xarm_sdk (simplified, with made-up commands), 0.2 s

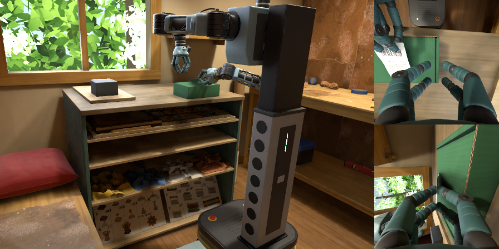R 453 -3 961, 96 -1 -28, -28 0 -96, 0, tips 19 -4 131, 19 6 131, -19 4 130, -19 -7 130. L 507 111 1003, -14 0 -99, 0 100 0, 20, tips 19 18 131, 19 -18 131, -19 -18 131, -19 18 131. Base. Camera -850 997 1180, 79 -54 -29, -56 -83 4
right.set_servo_cartesian([452.8, -3.4, 960.7, -106.5, -0.1, -90.4])
right.set_gripper_position(0)
right.move_thumb(18.5, -4.4, 131.0)
right.move_index(18.6, 6.1, 130.8)
right.move_middle(-18.6, 4.0, 129.9)
right.move_ring(-18.6, -6.7, 129.7)
left.set_servo_cartesian([506.6, 110.7, 1003.1, 179.9, -7.9, 180.0])
left.set_gripper_position(150)
left.move_thumb(18.6, 17.7, 131.4)
left.move_index(18.6, -18.2, 131.4)
left.move_middle(-18.6, -18.2, 131.3)
left.move_ring(-18.6, 18.0, 131.4)
base.move(0.0, 0.0, 0.0)

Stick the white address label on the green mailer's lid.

right.set_servo_cartesian([453.2, -3.0, 951.5, -117.4, 0.1, -90.4])
right.move_thumb(18.5, 9.9, 123.5)
right.move_index(18.6, -18.9, 115.8)
right.move_middle(-18.6, -16.3, 117.4)
right.move_ring(-18.6, 14.4, 117.8)
left.set_servo_cartesian([516.1, 86.2, 996.4, 180.0, -7.6, 179.9])
left.set_gripper_position(145)
left.move_thumb(18.5, 17.8, 131.6)
left.move_index(18.6, -18.1, 131.5)
left.move_middle(-18.6, -18.5, 131.4)
left.move_ring(-18.6, 17.9, 131.4)
